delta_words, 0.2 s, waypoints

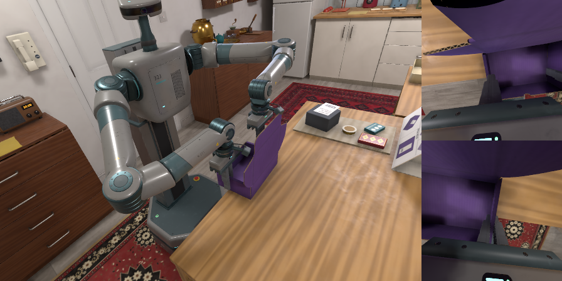R -18 664 617, 0 100 0, -61 0 -79, 9. L 135 607 771, 0 100 -1, -62 0 -78, 0. Base. Camera 1488, -8 58 81, 99 13 0

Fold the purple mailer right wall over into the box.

R right 2 down 28 away 2 tipaway 0 close 3 L right 1 down 8 away 3 ccw 1 open 1 B500500500
